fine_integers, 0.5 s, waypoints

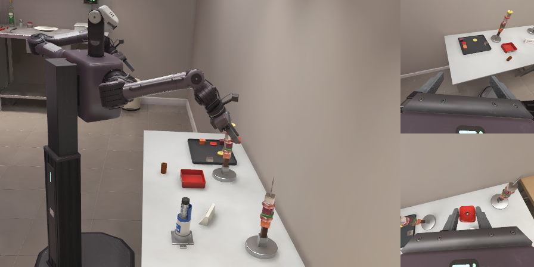R 303 -675 365, 55 -32 -77, -62 -78 -12, 39. L 397 308 374, 47 -57 -67, -78 -63 0, 110. Base. Camera -775 -1714 950, 61 70 -37, 78 -62 10
30267,-67544,36452,26686,-9893,10182,3934,39717,30827,37416,23410,-11142,10419,11000,0,0,0

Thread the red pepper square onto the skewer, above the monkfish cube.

26387,-80093,34622,23546,-11989,9808,3759,39700,30905,37405,23407,-11141,10432,11000,0,30,-2
